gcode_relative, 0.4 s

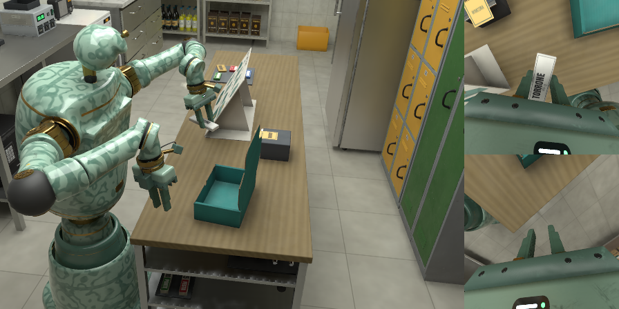R 418 -255 144, 17 0 -99, 92 -35 16, 26. L 411 219 158, 25 1 -97, -47 -87 -13, 35. Base. Camera 770 -1099 858, -17 84 -52, 98 22 4

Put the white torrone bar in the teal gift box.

T2 G91 G1 X46.6 Y-101.7 Z-13.5 A-4.0 B0.7 C16.2 S31.8
